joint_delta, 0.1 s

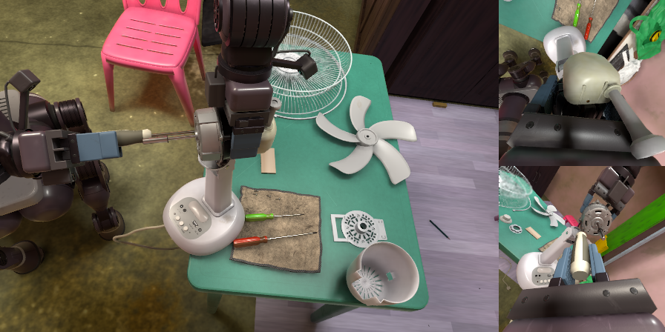R joints 74 7 -82 88 -36 -19 47, 469 337 1026, 22 97 -4, 55 -9 83, 25. L joints 65 102 -73 104 105 -59 93, 532 515 1054, 20 -12 -97, 96 -20 22, 74. Torso joints 247. Camera 788 368 1447, -42 30 -86, 43 90 10

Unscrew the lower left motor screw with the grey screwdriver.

R435485558498616536598475 L500498501495518494491491
